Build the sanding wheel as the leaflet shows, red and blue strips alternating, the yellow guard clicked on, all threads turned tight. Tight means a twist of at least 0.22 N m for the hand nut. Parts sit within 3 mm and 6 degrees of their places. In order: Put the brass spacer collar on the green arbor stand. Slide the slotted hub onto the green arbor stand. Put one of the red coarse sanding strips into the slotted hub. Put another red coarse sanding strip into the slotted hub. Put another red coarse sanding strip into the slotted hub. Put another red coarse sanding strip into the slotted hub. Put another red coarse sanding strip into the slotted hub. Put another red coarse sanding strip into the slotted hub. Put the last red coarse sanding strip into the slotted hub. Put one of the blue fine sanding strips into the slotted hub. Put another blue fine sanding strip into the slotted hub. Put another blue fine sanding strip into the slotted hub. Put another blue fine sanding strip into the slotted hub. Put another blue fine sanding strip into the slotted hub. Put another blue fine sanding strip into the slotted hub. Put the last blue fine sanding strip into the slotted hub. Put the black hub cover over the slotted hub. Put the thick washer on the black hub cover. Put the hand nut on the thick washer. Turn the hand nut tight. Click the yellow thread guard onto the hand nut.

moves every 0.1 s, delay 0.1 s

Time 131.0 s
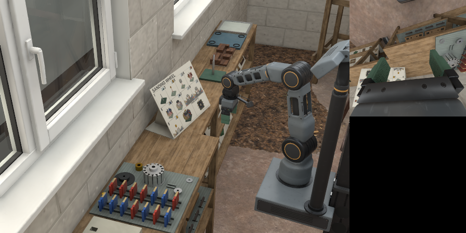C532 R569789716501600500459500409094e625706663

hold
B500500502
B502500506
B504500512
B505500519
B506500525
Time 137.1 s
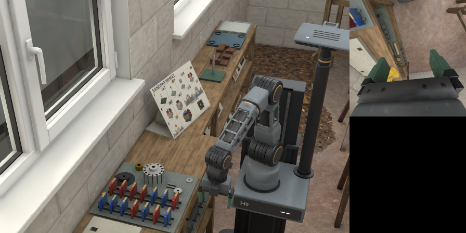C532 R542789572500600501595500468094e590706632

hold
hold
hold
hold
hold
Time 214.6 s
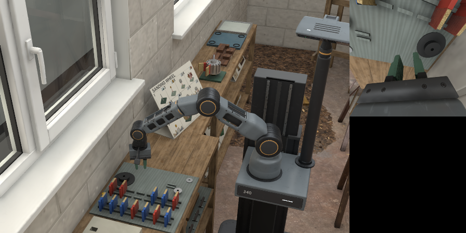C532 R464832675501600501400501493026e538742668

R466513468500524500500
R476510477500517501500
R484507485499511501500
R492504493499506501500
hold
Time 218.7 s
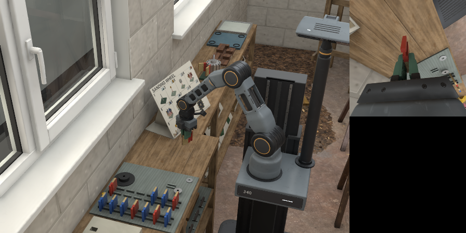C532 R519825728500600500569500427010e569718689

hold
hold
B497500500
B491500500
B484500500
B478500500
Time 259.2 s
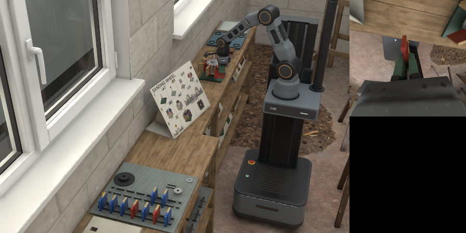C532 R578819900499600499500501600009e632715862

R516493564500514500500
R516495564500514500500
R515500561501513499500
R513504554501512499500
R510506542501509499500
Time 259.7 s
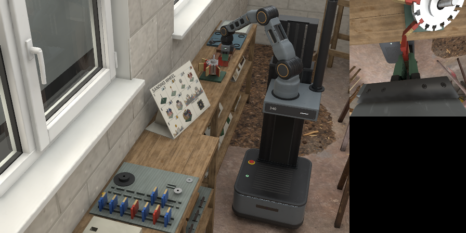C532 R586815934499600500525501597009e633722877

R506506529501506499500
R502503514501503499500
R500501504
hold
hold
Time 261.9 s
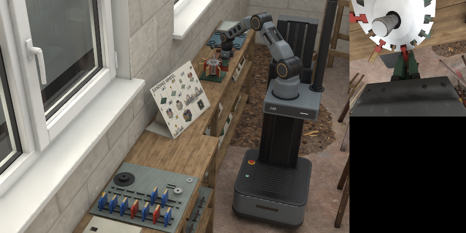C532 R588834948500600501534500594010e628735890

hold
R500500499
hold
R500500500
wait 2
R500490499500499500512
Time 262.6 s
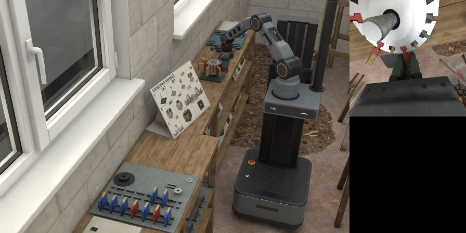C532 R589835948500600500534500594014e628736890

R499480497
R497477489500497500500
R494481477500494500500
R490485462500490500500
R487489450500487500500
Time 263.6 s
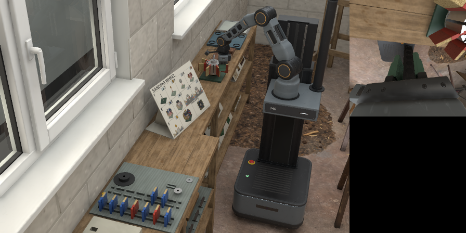C532 R579823910500600501499499600026e629720869

R483503438500484500500
R483503439499484500500
R484504440499484500500
R484504443499485500500
R486504450499487500500
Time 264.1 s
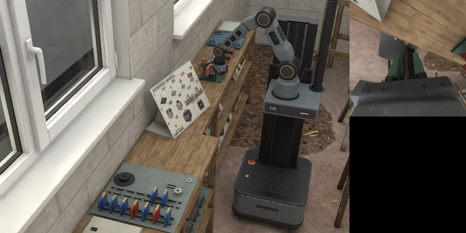C532 R570825877500600501470499595026e627716855

R489503462499490500500
R492502474499493500500
R495501488
hold
hold
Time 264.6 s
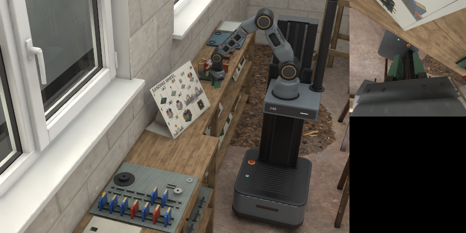C532 R566826863500600500457500590026e624716848

R500500500
hold
B503500500
B509500500
B516500500
B523500500
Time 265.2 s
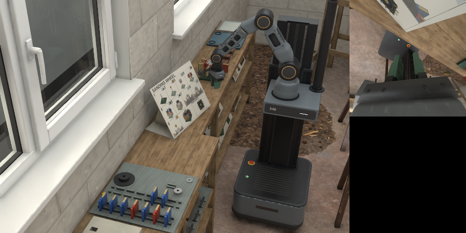C532 R565826860500600500458500591026e623716847

B530500500
B536500500
B542500500
B547500500
B553500500
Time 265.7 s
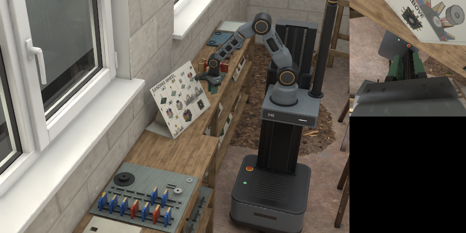C532 R559826843500600500458500591026e618716831

B557500500
B562500500
B566500500
B568500500
B570500500
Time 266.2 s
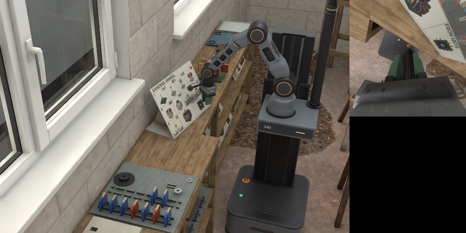C532 R549826812500600500458500591026e608716801

B572500500
B574500500
B575500500
B573500500
R500500500 B571500500
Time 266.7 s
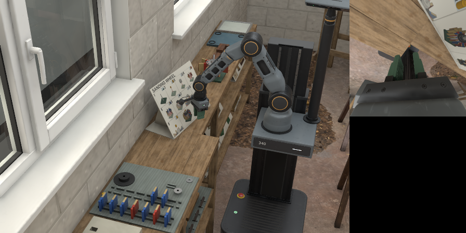C532 R536826774500600500458500591026e595716764

R500500500500499500500 B571500500
B569500500
R500500500500500500500 B566500500
B562500500
B559500500
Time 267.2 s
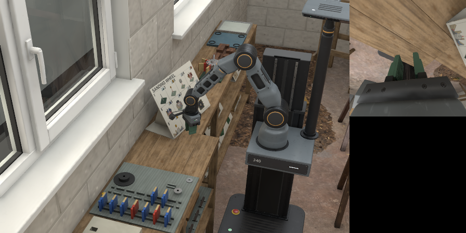C532 R524826739500600500457500590026e583716728

B555500500
B549500500
B543500500
B538500500
R500500500 B531500500
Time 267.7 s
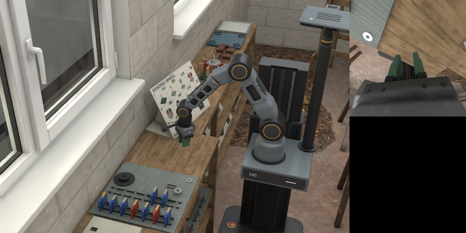C532 R516826714500600500457500590026e574716702

B525500500
B519500500
B512500500
hold
hold
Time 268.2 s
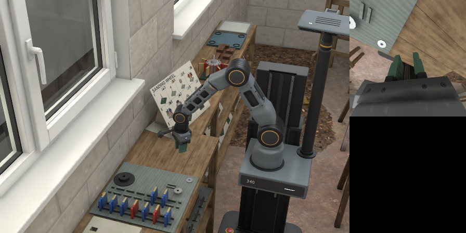C532 R513826704500600500457500590026e571716690

hold
hold
R494501490500497500500
R486502479500494500500
R477504466500490500500
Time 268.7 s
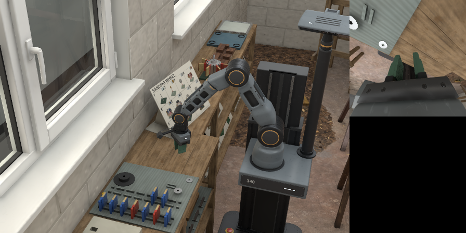C532 R511827701500600500454500589026e570717689

R470506456500487500500
R466506449500485500500
R464506446500484500500
R464507445500484500500
R463507446499484500500
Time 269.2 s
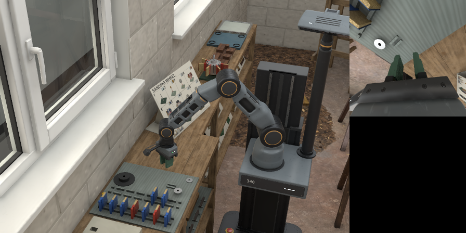C532 R494830676501600501433500574026e559724680

R463507446499483501500
R463507445500483501500
R464508445500484500500
R464508446500484500500
R466509449499485501500
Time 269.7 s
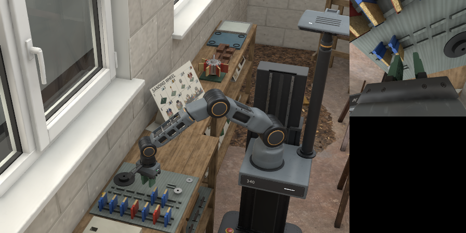C532 R474834647501600501414500551026e547740666

R470509454499486501500
R477509465499489500500
R485508477500493500500
R492504488
hold
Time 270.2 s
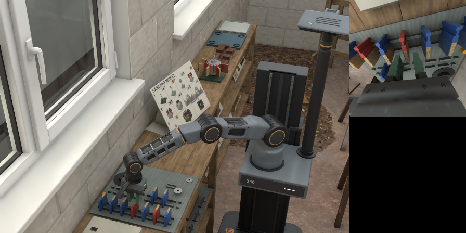C532 R462838628501600501406500533026e539764655

hold
R500500501
hold
hold
R501507499
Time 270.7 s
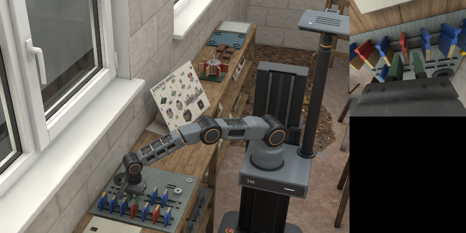C532 R462838628500600501406500533026e538765655

R502514498499500500474
R502516498
R501513499
R500508500
hold
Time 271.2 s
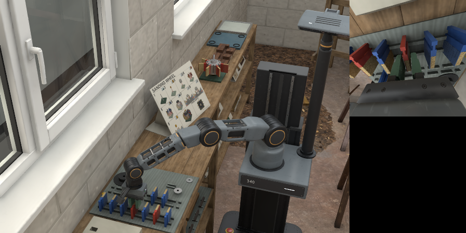C532 R463844627501600500406501533014e538767654

hold
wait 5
R500500499
hold
hold
hold
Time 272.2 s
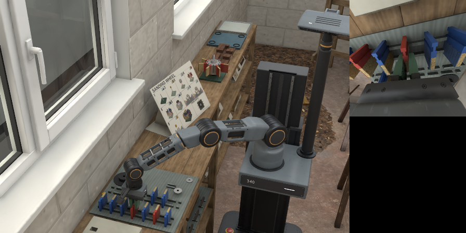C532 R462845627500600500406500533010e538768654

R501491501
R502482505
R508477516500502500500
R515479530501504500500
R522481543501506500500
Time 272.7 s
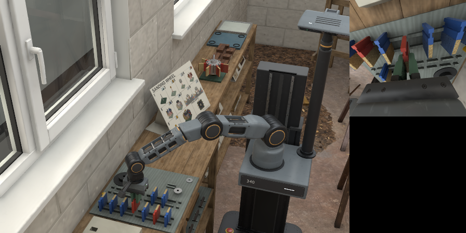C532 R465838631500600500406500535010e539760656

R527484551500506500500
R529486554500507500500
R530488555500507500500
R532489556501507500500
R533490555501507500500
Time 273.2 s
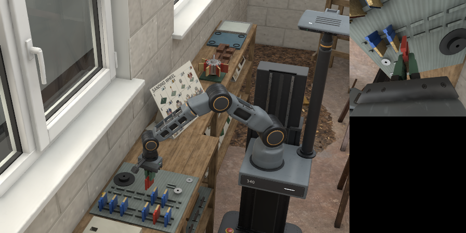C532 R480830659499600500411499546010e549735669

R534491555500506499500
R534491554500506499500
R534491555500506499500
R534492554500506499500
R533493551501506499500
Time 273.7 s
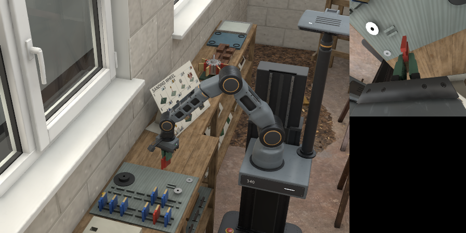C532 R498825689499600499417500556010e562721683

R530493546501506499500
R523494535500504499500
R515496524500502499500
R507498512501501499500
R502500504
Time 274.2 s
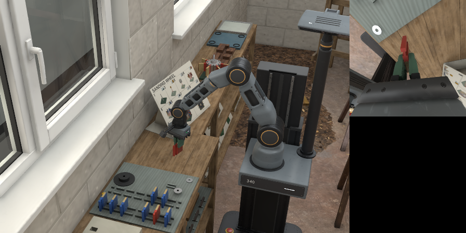C532 R511822707500600500422500562010e571716691

hold
hold
hold
B497500500
B491500500
B484500500
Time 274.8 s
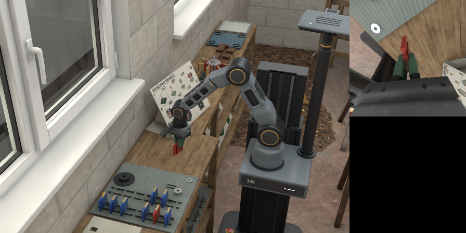C532 R511822708501600500422500563010e572716691

B478500500
B471500500
B465500500
B459500499
B454500499
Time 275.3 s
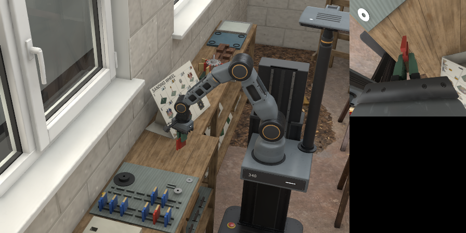C532 R515822720501600500422500563010e576716704

B449500499
B444500500
B440500500
B436500500
B432500499
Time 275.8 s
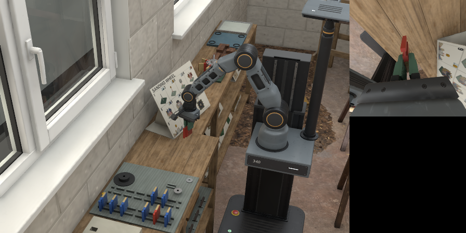C532 R524822747501600500422500563010e585716730

B430500499
B428500499
B427500500
B426500500
B426500500
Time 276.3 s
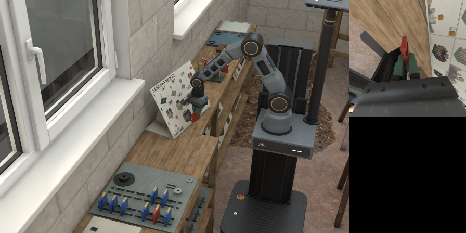C532 R536822783501600500422500563010e597716766

B426500499
B427500499
B429500499
B432500500
B434500500
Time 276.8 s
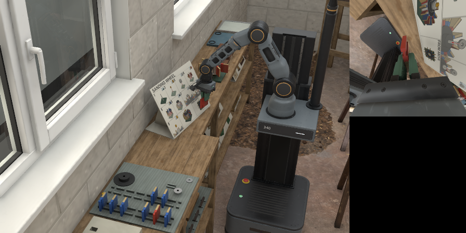C532 R549822821500600500422500563010e610716804

B438500500
B442500500
B446500500
B450500499
B456500499
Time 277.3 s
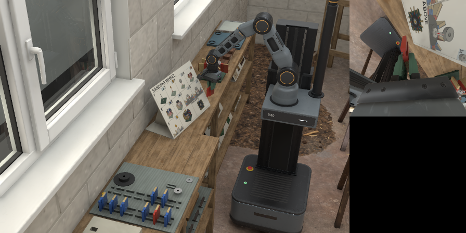C532 R560822852501600500422500563010e620716835

B462500500
B467500500
B473500500
B480500500
B487500500
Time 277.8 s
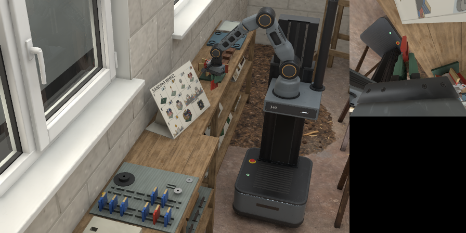C532 R566822871500600500422500563010e627716854

B493500500
hold
hold
hold
hold
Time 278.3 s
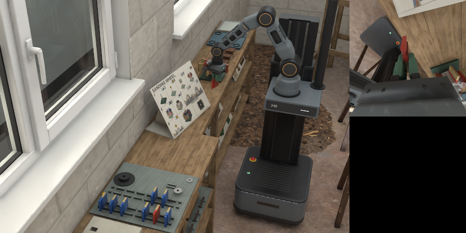C532 R567822874500600500423500563010e628716857

R501500502
R504498511500501500500
R507496524500503500500
R512494541500504500500
R516492553501505499500
